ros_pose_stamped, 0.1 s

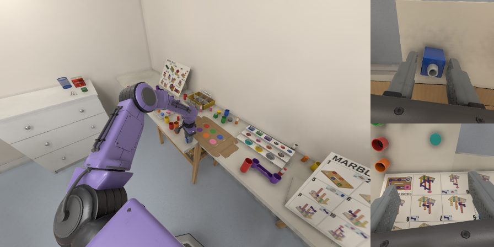R 384 -444 287, 0 0 -100, 0 100 0, 94. L 579 343 32, 0 0 -100, 44 90 0, 41. Base. Head 35 42. Camera 119 48 656, 61 43 -67, 57 -82 0
right_pose: {position: {x: 0.3843, y: -0.4440, z: 0.2873}, orientation: {x: 0.000, y: -1.000, z: 0.000, w: 0.000}}
right_gripper: {position: 0.0940}
left_pose: {position: {x: 0.5785, y: 0.3425, z: 0.0322}, orientation: {x: 0.228, y: 0.974, z: 0.001, w: 0.001}}
left_gripper: {position: 0.0412}
base: {forward: 0.0000, left: 0.0000, turn_left: 0.000}
head: {pan: 0.610, tilt: 0.732}

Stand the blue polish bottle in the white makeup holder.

right_pose: {position: {x: 0.3841, y: -0.4440, z: 0.2874}, orientation: {x: 0.000, y: -1.000, z: 0.000, w: 0.000}}
left_pose: {position: {x: 0.5784, y: 0.3425, z: 0.0323}, orientation: {x: 0.228, y: 0.974, z: 0.001, w: 0.001}}
left_gripper: {position: 0.0012}
head: {pan: 0.607, tilt: 0.732}
